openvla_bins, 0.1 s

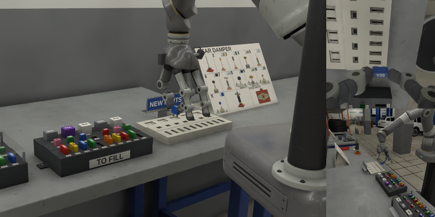R 37 -13 1221, -3 96 28, 62 24 -75, 21, tips 0 -24 174, 30 94 176, 0 21 177, -30 95 176. Camera 1317, 4 -96 -29

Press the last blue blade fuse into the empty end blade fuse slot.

114 131 116 128 128 128 11 128 128 128 128 128 128 128 128 128 128 128 128
